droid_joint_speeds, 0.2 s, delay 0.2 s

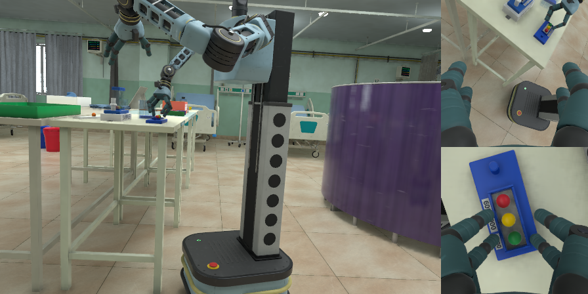R joints 13 118 -52 132 -60 25 -147, 322 -337 827, 24 37 -90, 84 -54 0, 47, tips 19 -32 131, 19 32 131, -19 29 131, -19 -29 131. L joints 53 47 -32 100 -73 88 -110, 479 130 1037, -1 -77 -64, -90 -27 33, 112, tips 19 66 131, 19 -66 131, -19 -66 131, -19 66 131. Torso joints 644. Base. Camera 510 1274 896, -30 -94 -14, -95 30 6

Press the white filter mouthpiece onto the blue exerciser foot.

[0.18, 0.12, -0.03, 0.04, 0.17, 0.13, -0.07, 0.64, 0.000, 0.023, -0.002, 0.000, -0.031, -0.005, 0.000, -0.036, -0.004, 0.000, 0.037, -0.004, 0.00, 0.00, 0.00, 0.00, 0.00, 0.00, 0.00, 0.00, 0.000, 0.000, 0.000, 0.000, 0.000, 0.000, 0.000, 0.000, 0.000, 0.000, 0.000, 0.000, 0.000, 0.000, 0.000, 0.00]
